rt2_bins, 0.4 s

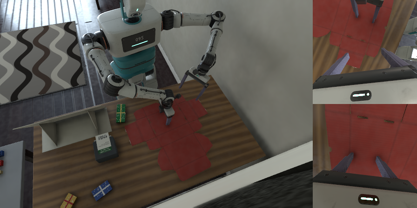R 464 7 15, 0 0 -100, 99 -10 0, 90. L 424 213 121, 6 -34 -94, -94 -34 7, 128. Base. Camera 876 -334 1042, -44 29 -85, 50 87 3

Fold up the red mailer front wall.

0 107 159 128 129 128 158 76 128 128 128 128 128 128 0 128 128 128
